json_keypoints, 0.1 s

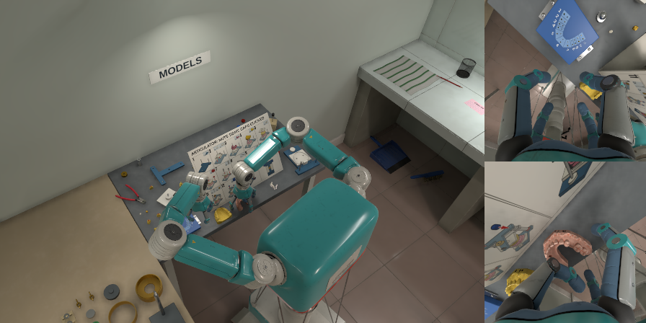R 402 -1 21, -1 -1 -100, -99 14 1, 19, tips 0 23 84, 56 0 123, 0 56 123, -56 0 123. L 419 219 134, 0 0 -100, 99 -14 0, 61, tips 0 37 124, 37 0 123, 0 -37 123, -38 0 123. Base. Camera -296 696 1474, 46 -45 -77, -69 -72 2
{"right": {"points": [402.9, -0.3, 140.5, 421.4, -3.8, 20.4, 382.6, 1.7, 20.6], "thumb": [0.0, 23.4, 84.0], "index": [56.4, 0.0, 123.3], "middle": [0.0, 55.9, 123.0], "ring": [-55.8, 0.0, 123.4]}, "left": {"points": [419.8, 218.9, 253.9, 459.6, 213.4, 133.7, 379.0, 224.5, 134.0], "thumb": [0.0, 37.3, 123.6], "index": [37.1, 0.0, 123.1], "middle": [0.0, -37.5, 122.7], "ring": [-37.7, 0.0, 123.2]}, "base": [0.0, 0.0, 0.000]}

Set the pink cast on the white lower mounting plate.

{"right": {"points": [402.1, -1.4, 134.4, 420.8, -4.8, 14.3, 381.7, 0.8, 14.6], "thumb": [0.0, 23.4, 84.9], "index": [55.9, 0.0, 123.0], "middle": [0.0, 56.7, 123.5], "ring": [-55.6, 0.0, 122.9]}, "left": {"points": [419.5, 218.6, 253.4, 459.4, 213.0, 133.3, 378.6, 224.3, 133.6], "thumb": [0.0, 37.0, 122.9], "index": [37.5, 0.0, 123.1], "middle": [0.0, -37.1, 123.0], "ring": [-38.0, 0.0, 123.2]}}
